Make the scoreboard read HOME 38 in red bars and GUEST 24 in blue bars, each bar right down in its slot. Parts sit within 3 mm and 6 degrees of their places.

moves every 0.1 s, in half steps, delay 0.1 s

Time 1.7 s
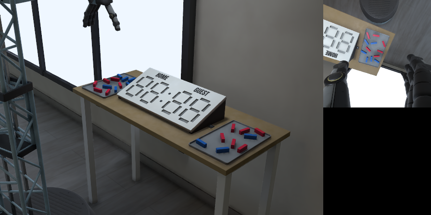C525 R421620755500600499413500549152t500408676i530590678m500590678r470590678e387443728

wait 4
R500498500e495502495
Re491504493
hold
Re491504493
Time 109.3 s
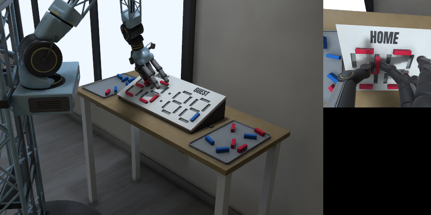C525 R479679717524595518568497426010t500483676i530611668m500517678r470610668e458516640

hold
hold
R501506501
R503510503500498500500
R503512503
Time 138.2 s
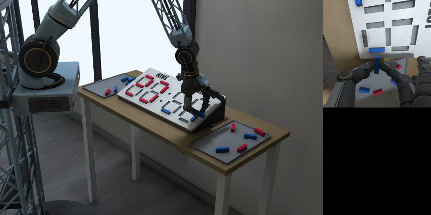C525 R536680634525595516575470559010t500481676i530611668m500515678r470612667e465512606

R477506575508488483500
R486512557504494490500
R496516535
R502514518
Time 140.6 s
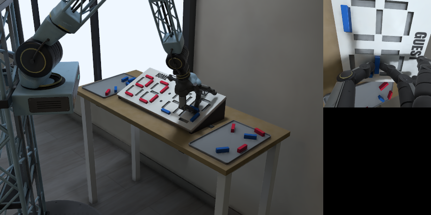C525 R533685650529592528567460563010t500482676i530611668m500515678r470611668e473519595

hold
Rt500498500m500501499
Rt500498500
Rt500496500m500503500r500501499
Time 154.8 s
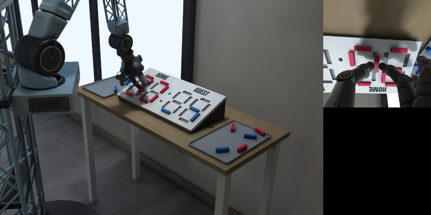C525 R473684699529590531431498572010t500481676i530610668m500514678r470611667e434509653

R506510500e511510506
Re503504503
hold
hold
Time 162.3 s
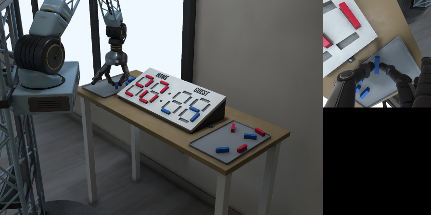C525 R440689735497600500400497493010t500481677i530618663m500515679r470618663e423519675

R573440437508524491500t500504498i500495503r500499501
R579454431508528491500i500498501r500495504
R584466428511528491500i500498501
R587474428511528491500i500498501r500499501e511472446
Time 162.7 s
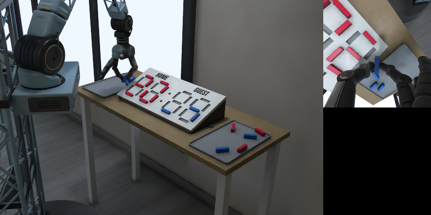C525 R455677722503600506401502510010t500482676i530613666m500515679r470615665e424509661

R587480426511528491500r500501499e515476450
R587486426513528493500e524482450
R588490427513530493500r500502498e533486449
R588492427513528493500r500499500e539490446
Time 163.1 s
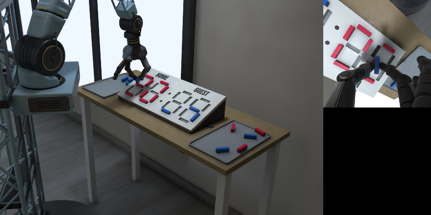C525 R473674707510598514405506530010t500482676i530610667m500515679r470614666e430505650

R580496433514526494500r500497502e541492450
R574498438514522494500
R567500443511520494500
R563500447510520496500
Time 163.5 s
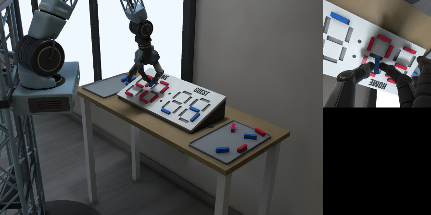C525 R489673694517596521412506547010t500482676i530610668m500515679r470612667e438504640

R560502450511520497500
R559504451511518497500
R558504453511516497500
R556506454511516497500
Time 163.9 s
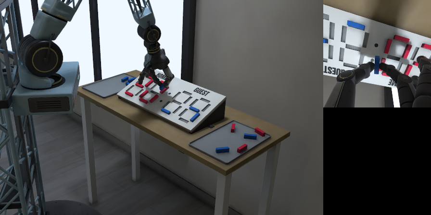C525 R501673684523594525419504559010t500482676i530610668m500515679r470611667e448505629

R559506454513516498500
R560508453513516498500
R562510451511516500500
R560512456510514498500
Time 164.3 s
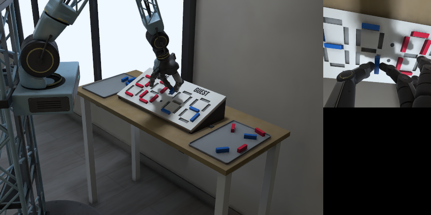C525 R513675675527592530427499568010t500482676i530610667m500515679r470611667e459509615

R558514461507508499500
R546516470504504499500
R530516484
R516512496
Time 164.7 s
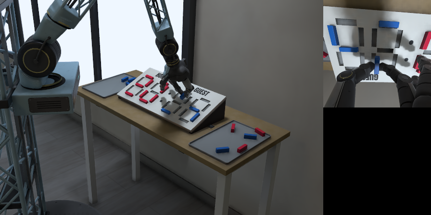C525 R524678668529590532430496572010t500482676i530610667m500515679r470611667e467514606

R506506500
hold
R499500499
hold
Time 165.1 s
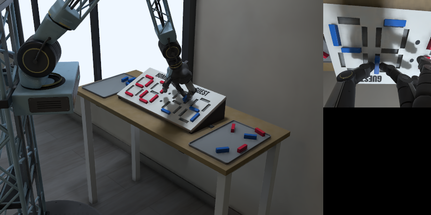C525 R525679668529590532430497572010t500482676i530610667m500515679r470611667e468514606

hold
hold
R500506503
R501512504500498500500
R503512503
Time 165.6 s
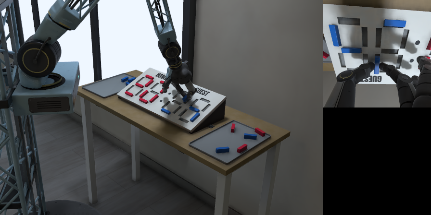C525 R525680668529590532430497572010t500482676i530610667m500515679r470611667e469515606

R503508500
R500506500
R500506500499500501500
R501506501493500507500
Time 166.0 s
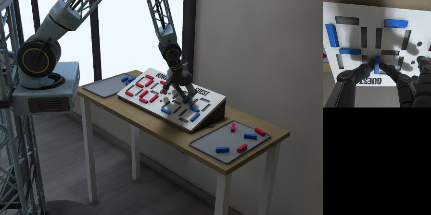C525 R526682669529590533430497571010t500482676i530610667m500515679r470611667e470516607

R504504504489500511500m500492497r500499500
R503502506490500510500
hold
hold
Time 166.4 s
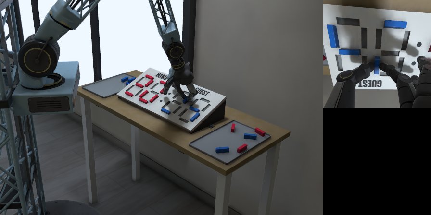C525 R526682669523593527430497571010t500482676i530610667m500515679r470610668e468516614

R500502500t500502500m500494498
R499500501t500501500m500498499
Rt500499500m500501500
R500500500
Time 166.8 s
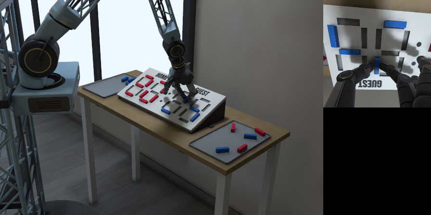C525 R526682669523593527430497571011t500481676i530610667m500515679r470610668e468515614

Rt500499500m500501500
Rt500498500
R499498499t500496500m500503500
R499494499t500491500i500505497m500507499r500505497
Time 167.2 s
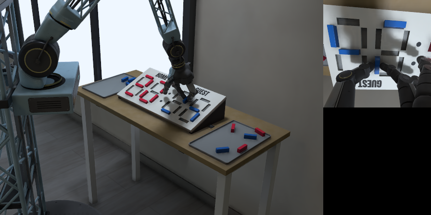C525 R526682669523593527430497571013t500480676i530610667m500517679r470610668e468515614

R499486493t500489500i500509494m500510499r500509494
R501478487i500511492r500510493
R512470473500502500500t500496500i500509493r500509493
R531468457500506503500r500506495
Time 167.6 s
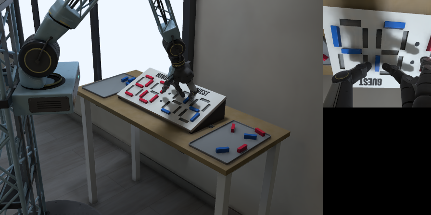C525 R526679667523593527430497571032t500470676i530620661m500526678r470619662e465513611

R553470443500514508500t500501500i500503497
R570478434499524513500r500502498
R579486434499532516500i500501499
R579492437497534517500r500501499e520518508
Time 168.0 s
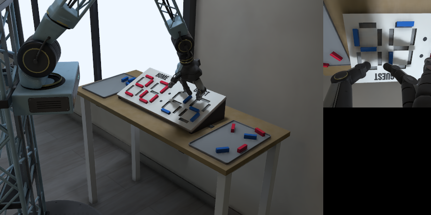C525 R537673655520595524440493579033t500471676i530624658m500527678r470624658e466513606

R580496436497534517500e526522517
R581500437496534516500
R581504437496536516500
R580508438494536514500
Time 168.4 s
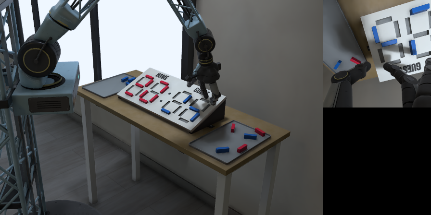C525 R552673644515597519459488590033t500471676i530625657m500527678r470624657e470517608

R580512438494536514500
R581516440494534511500
R580520441494534511500
R579524443492536511500
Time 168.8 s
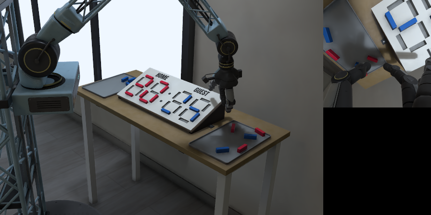C525 R570676630508599512487489599033t500471676i530625657m500527678r470624657e482529611

R577532444492536511500
R574540447492534509500
R562550451493528507500
R548556463494522506500
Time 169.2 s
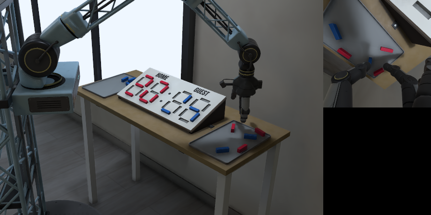C525 R586682619502600506513494599033t500471676i530625657m500527678r470624657e493545613

R528552477497514503500
R514542489e518536507
R504524496e507516507
R501514501
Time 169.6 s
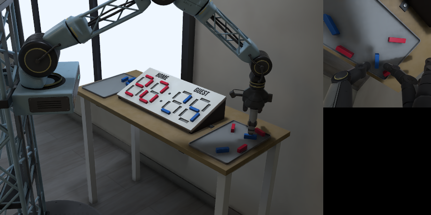C525 R591692614499600504521496598033t500471676i530625657m500527678r470624657e498554614

hold
hold
hold
R499512499t500502500m500497500
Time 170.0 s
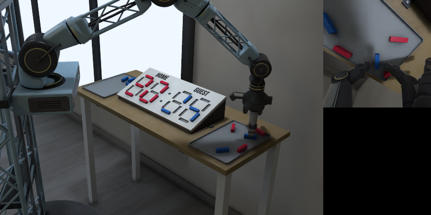C525 R591693614500600504521496598033t500471676i530625657m500527678r470624657e499554614

R499526499t500505500m500494500
R499530499t500505500
R500520500499498499500t500505500m500494500
R500510500t500505500m500494500
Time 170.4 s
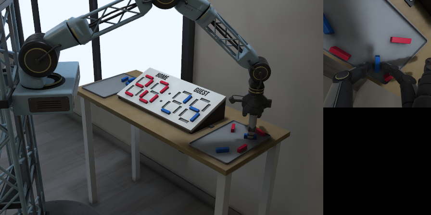C525 R591698614500600504521496598024t500475676i530625657m500522678r470624657e500557614

Rt500505500m500494500
Rt500505500m500494500
Rt500505500m500494500
Rt500505500m500494500
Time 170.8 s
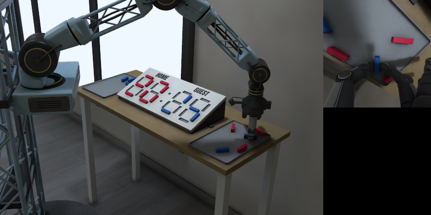C525 R591699614500600503520497598012t500480676i530625657m500516679r470624657e500557614

R499498499t500501499m500497498
R499490499t500502498i500496504m500495497r500496504
R499476501i500493506r500493506
R494456506500502500500t500505499m500494498
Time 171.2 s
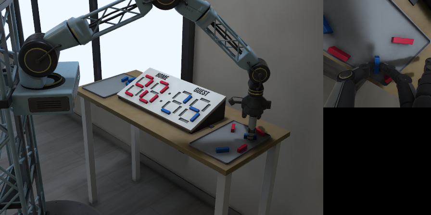C525 R591698614500600503520497598010t500480676i530623659m500514678r470623658e499556614

R486440514501504499500i500495504r500495504
R469428529504508496500i500496503r500495504
R452424546506514494500t500504499i500496503r500495504
R437432559506518491500
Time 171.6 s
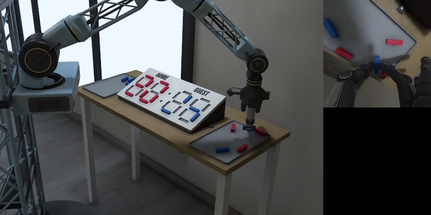C525 R586685618503600505524494597010t500481676i530616664m500515678r470616664e492543615

R430446566507522490500i500496502r500498501
R426460570510522490500e432426532
R424468571511522491500i500497502
R421476574510522493500r500498501
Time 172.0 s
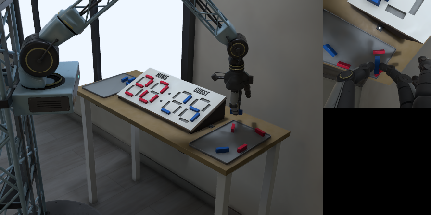C525 R572675632511599510538487592010t500481676i530612667m500515678r470612667e478527622

R420482576510522493500
R420486576511520491500
R420490576511520491500
R420494576513522493500
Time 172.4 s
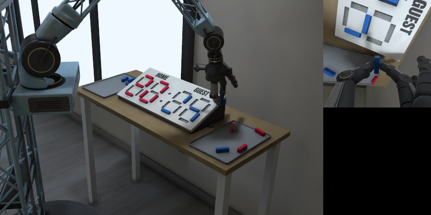C525 R558672645518597514549479585010t500481676i530611668m500515678r470611667e468519625

R420498579513522493500
R422502577513520493500
R423504579513520493500
R423508579513518493500
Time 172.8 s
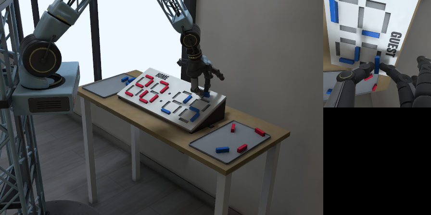C525 R540671663528594519561468573010t500481676i530611668m500515678r470611668e457511629

R427510577513516493500
R438514566510512496500
R458516551
R476518533
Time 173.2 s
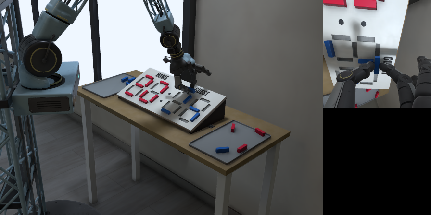C525 R527673677534591522566460563010t500481676i530611668m500515678r470611668e454510632

R492514517
R500508506
hold
hold
